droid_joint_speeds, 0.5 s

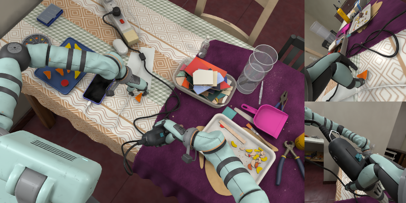R joints 102 60 -102 101 -13 43 111, 454 -27 151, -50 45 -74, 39 88 27, 17, tips 9 12 106, 16 45 102, 4 38 95. L joints 77 60 -74 94 93 -46 14, 583 143 36, 0 0 -100, -64 77 0, 16, tips 13 -19 104, 13 -60 105, 5 -37 62. Torso joints 170. Base. Camera 126 -202 1155, 38 23 -90, 63 -77 7

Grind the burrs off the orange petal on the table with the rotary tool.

[0.00, 0.00, 0.00, 0.00, 0.00, 0.00, 0.00, 0.97, 0.000, 0.000, 0.000, 0.000, 0.000, 0.000, 0.000, 0.000, 0.000, -0.07, -0.06, -0.01, -0.06, -0.07, 0.07, -0.04, 0.79, 0.000, 0.000, 0.000, 0.000, 0.000, 0.000, 0.000, 0.000, 0.000, 0.000, 0.000, 0.000, 0.000]
